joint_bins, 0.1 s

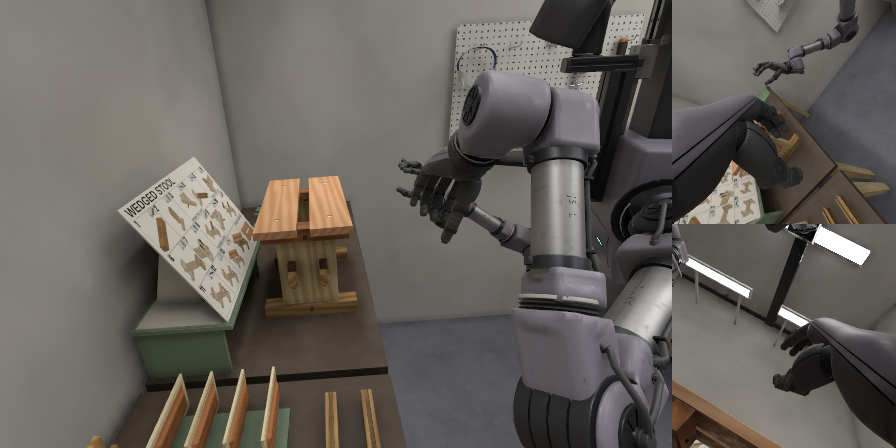R joints 7 23 120 155 -27 -117, 510 -132 1103, 76 62 18, -22 -1 97, 44, tips 15 37 125, 25 96 126, 5 96 125, -15 96 122, -40 102 103. L joints 57 59 137 115 -103 -6, 361 263 1174, 25 3 -97, -24 97 -3, 57, tips 15 -11 124, 24 -82 126, 5 -82 126, -14 -83 121, -36 -83 109. Torso joints 506. Base. Camera 320 813 1416, 35 -84 -40, -93 -36 -5

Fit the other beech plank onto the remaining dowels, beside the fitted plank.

done
